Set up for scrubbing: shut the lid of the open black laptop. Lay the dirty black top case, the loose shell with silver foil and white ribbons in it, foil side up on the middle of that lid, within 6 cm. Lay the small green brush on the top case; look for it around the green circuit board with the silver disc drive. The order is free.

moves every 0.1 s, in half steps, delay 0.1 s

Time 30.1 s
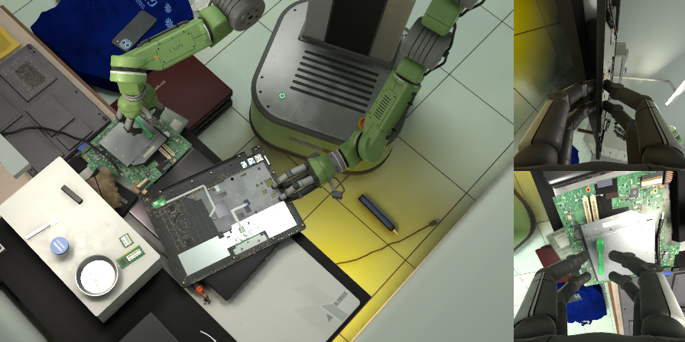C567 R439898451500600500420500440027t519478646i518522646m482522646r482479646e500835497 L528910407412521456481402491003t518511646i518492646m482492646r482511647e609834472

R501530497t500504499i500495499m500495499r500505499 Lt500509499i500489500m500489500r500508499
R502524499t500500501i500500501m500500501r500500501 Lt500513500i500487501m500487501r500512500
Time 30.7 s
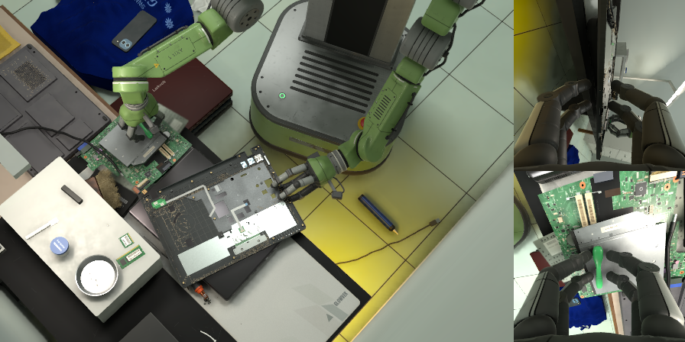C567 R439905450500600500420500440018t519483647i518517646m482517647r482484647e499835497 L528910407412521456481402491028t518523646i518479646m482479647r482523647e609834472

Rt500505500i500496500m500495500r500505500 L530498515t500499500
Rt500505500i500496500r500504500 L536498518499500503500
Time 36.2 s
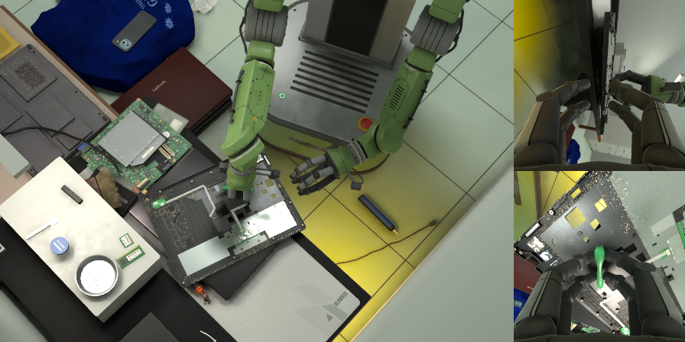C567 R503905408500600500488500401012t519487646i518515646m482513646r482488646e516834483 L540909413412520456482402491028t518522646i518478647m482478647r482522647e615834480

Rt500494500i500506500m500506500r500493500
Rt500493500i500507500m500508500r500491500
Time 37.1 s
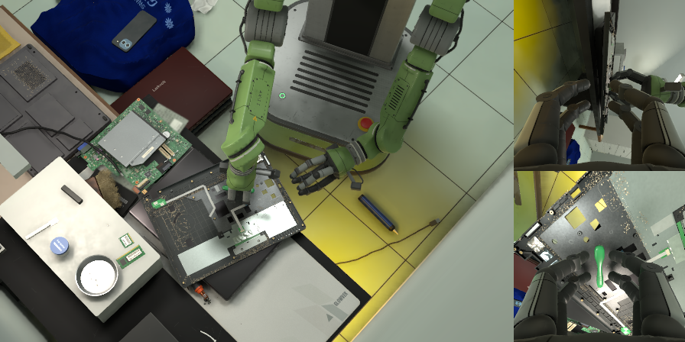C567 R503905408500600500488500401028t519478646i518522647m482521646r482478646e516834483 L540909413412520456482402491028t518522646i518478647m482478647r482522647e615834480

R501486502
R501474502
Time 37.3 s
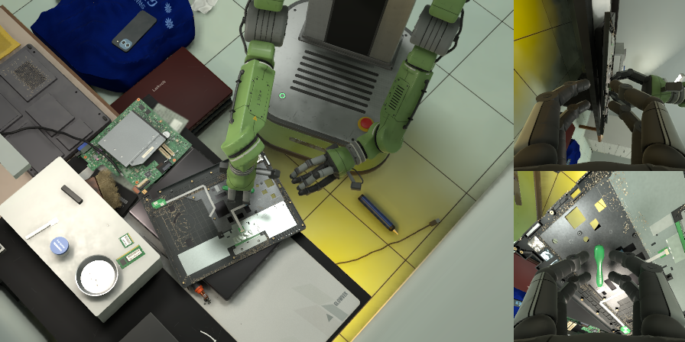C567 R503904408500600500488500401028t519478646i518522647m482521646r482478646e516834484 L540909413412520456482402491028t518522646i518478647m482478647r482522647e615834480

R500456500
R500442500
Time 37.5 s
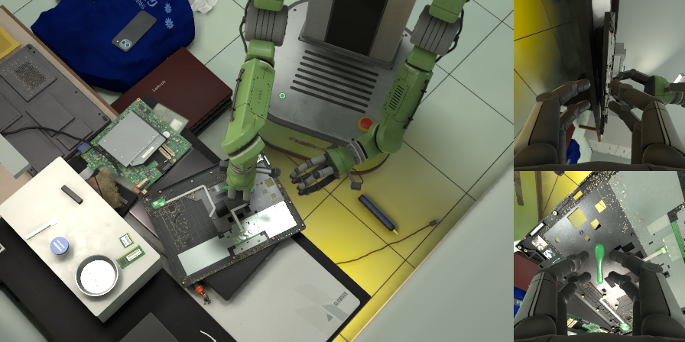C567 R503901408500600500488500401028t519478646i518522647m482521646r482478646e516834484 L540909413412520456482402491028t518522646i518478647m482478647r482522647e615834480

R501440502
R500446500
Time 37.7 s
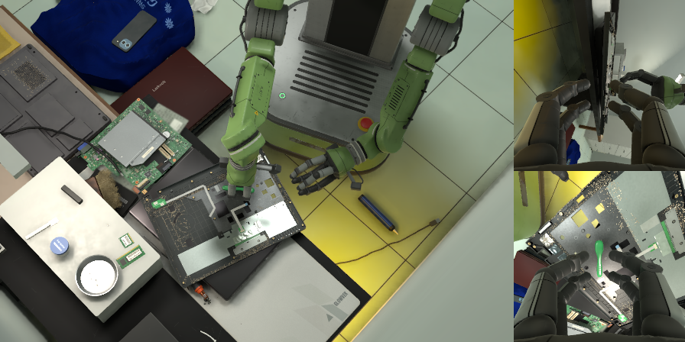C567 R503894408500600500488500401028t519478646i518522646m482521646r482478646e516834484 L540909413412520456482402491028t518522646i518478647m482478647r482522647e615834480

R500460500
R500474500
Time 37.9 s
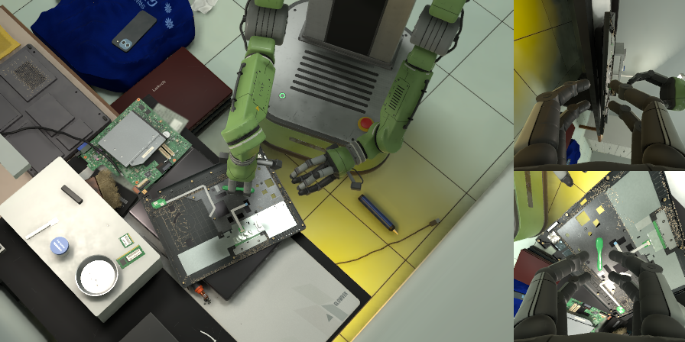C567 R503888408500600500488500401028t519478646i518522646m482521646r482478646e516833484 L540909413412520456482402491028t518522646i518478647m482478647r482522647e615834480

hold
R500496500
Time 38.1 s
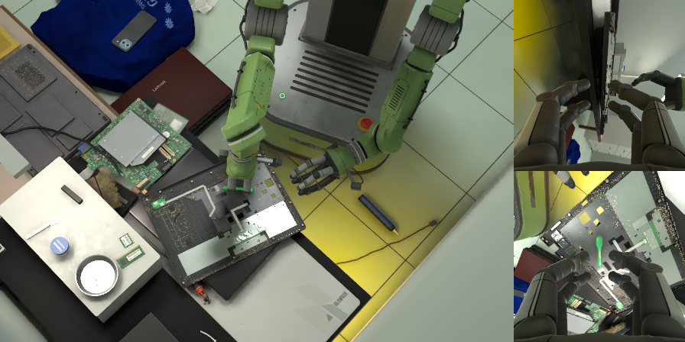C567 R503886408500600500488500401028t519478646i518522646m482521646r482478646e516833483 L540909413412520456482402491028t518522646i518478647m482478647r482522647e615834480

hold
hold
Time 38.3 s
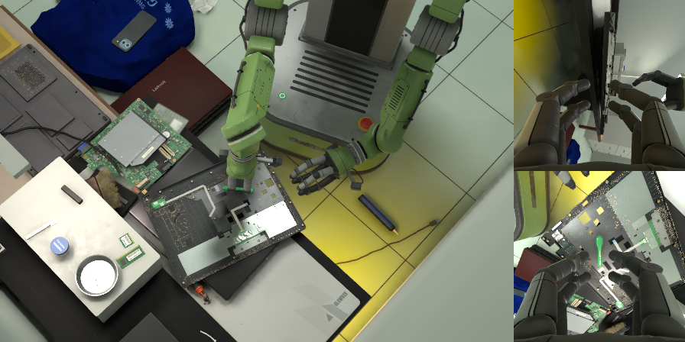C567 R503886408500600500488500401028t519478646i518522646m482521646r482478646e516833483 L540909413412520456482402491028t518522646i518478647m482478647r482522647e615834480

hold
hold
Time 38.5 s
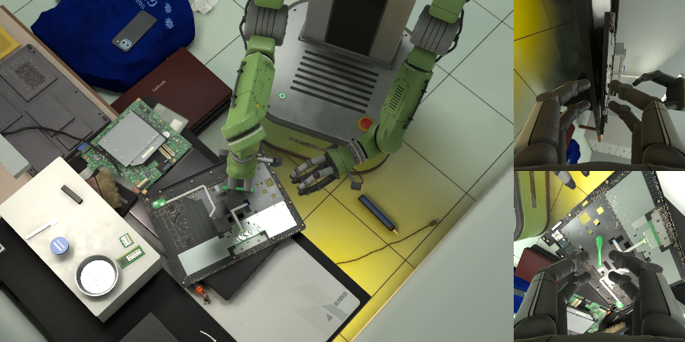C567 R503886408500600500488500401028t519478646i518522646m482521646r482478646e516833483 L540909413412520456482402491028t518522646i518478647m482478647r482522647e615834480

hold
hold
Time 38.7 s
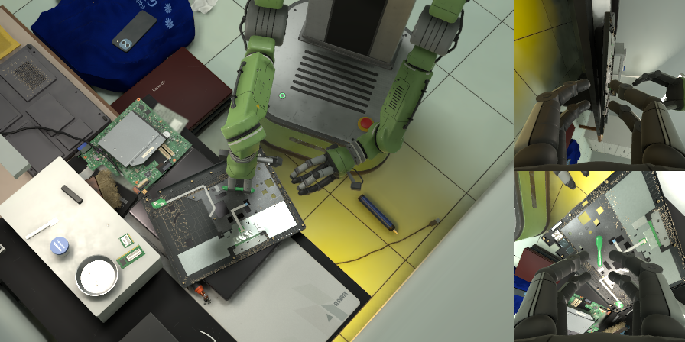C567 R503886408500600500488500401028t519478646i518522646m482521646r482478646e516833483 L540909413412520456482402491028t518522646i518478647m482478647r482522647e615834480

hold
hold
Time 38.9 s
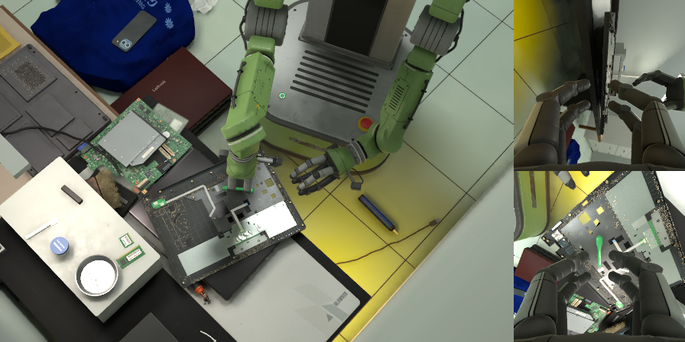C567 R503886408500600500488500401028t519478646i518522646m482521646r482478646e516833483 L540909413412520456482402491028t518522646i518478647m482478647r482522647e615834480

done
